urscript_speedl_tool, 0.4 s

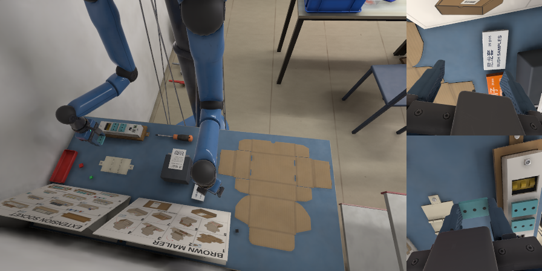R -602 837 419, 0 100 -1, 17 1 99, 45. L -60 814 168, 0 100 0, -87 0 50, 94. Base. Camera 921, -9 89 44, 99 10 0

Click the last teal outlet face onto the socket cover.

speedl(in_tool([0.026, 0.177, 0.001, 0.00, 0.00, 0.00]), a=5) # right
rq_move(160) # right
speedl(in_tool([0.000, 0.000, 0.000, 0.00, 0.00, 0.00]), a=5) # left
rq_move(0) # left
set_base([0.000, 0.000, 0.000])
